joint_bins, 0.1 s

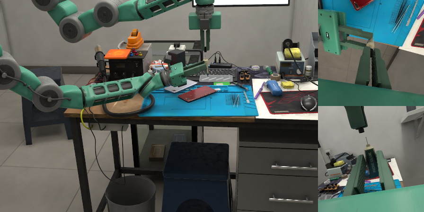R joints -43 18 17 53 42 41 113, 620 193 184, 92 23 31, 25 -97 -1, 23. L joints -4 37 63 12 57 -145 159, 615 197 233, 1 1 -100, 99 13 1, 6. Torso joints 201. Base. Camera 859 -1281 707, -25 87 -42, 96 26 -5

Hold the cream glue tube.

128 128 128 128 128 128 128 52 128 128 128 128 128 128 128 1 128 128 128 128
